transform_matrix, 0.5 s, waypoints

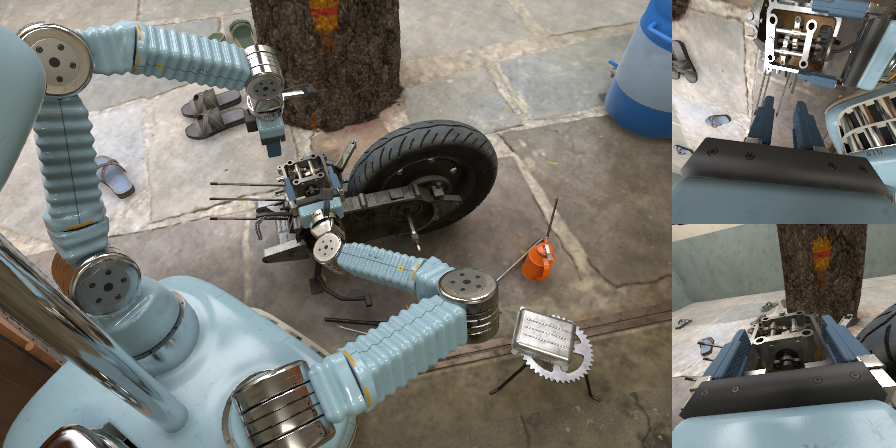R 540 134 368, 63 78 -2, 78 -63 3, 94. L 495 184 494, 11 19 -98, -65 -73 -22, 28. Camera -25 -406 1238, 45 38 -81, 57 -82 -6
right matrix: -0.013 0.775 0.632 0.540 0.034 -0.631 0.775 0.134 0.999 0.032 -0.018 0.368; gripper: 0.094
left matrix: 0.756 -0.645 0.111 0.495 -0.654 -0.733 0.189 0.184 -0.041 -0.215 -0.976 0.494; gripper: 0.028

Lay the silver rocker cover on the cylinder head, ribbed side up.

right matrix: -0.015 0.775 0.632 0.523 0.036 -0.631 0.775 0.116 0.999 0.035 -0.018 0.380
left matrix: 0.584 -0.666 0.463 0.502 -0.784 -0.611 0.111 0.261 0.209 -0.428 -0.879 0.525; gripper: 0.094
